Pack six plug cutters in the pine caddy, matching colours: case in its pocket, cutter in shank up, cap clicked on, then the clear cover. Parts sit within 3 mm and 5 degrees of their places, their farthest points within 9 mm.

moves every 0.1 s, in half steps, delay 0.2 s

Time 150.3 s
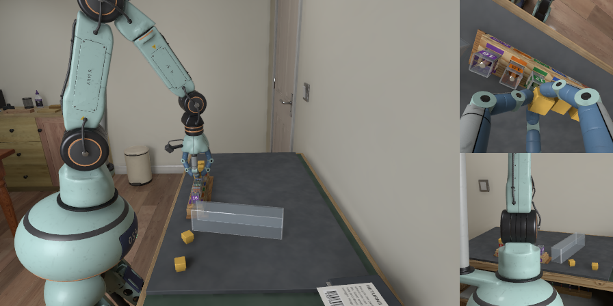C521 R469602480499600507501493600017t500488641i518503643m483504643e421472451

R501510497
R500512500
R500512500
R500514500
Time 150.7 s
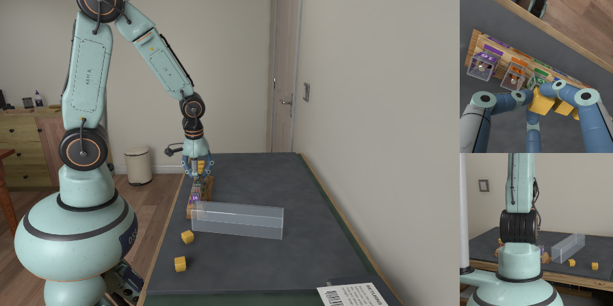C521 R469604479500599512502488599017t500488641i518503643m483504643e422472451

R500514500
R500508500
hold
hold
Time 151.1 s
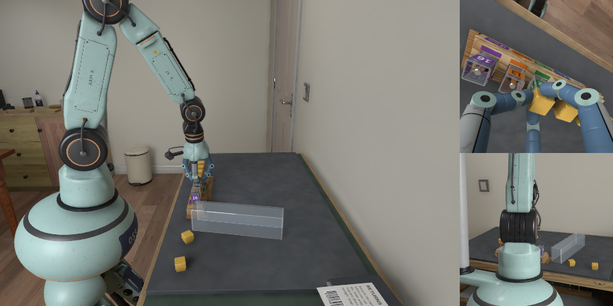C521 R469607480499599512502488599017t500488641i519503643m483504643e425473452

R499504503t500505498i479495489m520493489
R500504506t500501500i484498493m515496493
R501502508t500498502i488500496m512498496
R499502509i492499497m508499497
R499500509t500501500i497500499m503500499
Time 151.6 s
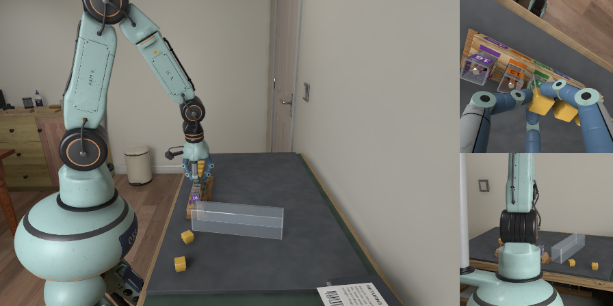C521 R469606480500599512502488599018t500487642i519503643m483504643e425473452

R499498509t500502498i500501500m500501500
R500492506t500500498i502502500m498502500
R500484504t500502498i499501500m501501500
R499470498t500501499i500502500m500502500
